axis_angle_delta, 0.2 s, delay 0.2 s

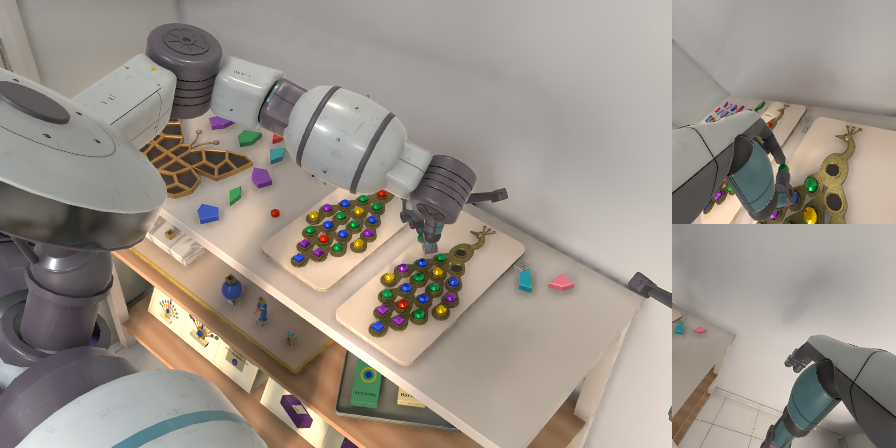R 719 -381 264, 0 0 -100, 100 0 0, 119, tips 21 -14 152, 30 130 154, 6 130 155. L 773 171 47, 0 0 -100, -40 -92 0, 4, tips 24 -40 133, 27 -72 135, 9 -56 78. Base. Camera 2 -543 1083, 45 56 -69, 77 -64 -1

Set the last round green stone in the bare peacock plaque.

right position: 0.0 0.0 0.0; rotation: 0.98 -0.18 0.04 0.1
left position: 0.8 -6.6 -0.9; rotation: 0.01 0.02 1.00 5.0; gripper: 0.0; thumb: 0.1 -0.5 -0.2; index: 0.1 0.6 -0.3; middle: 0.0 0.0 0.0
base: 0.0 0.0 0.0
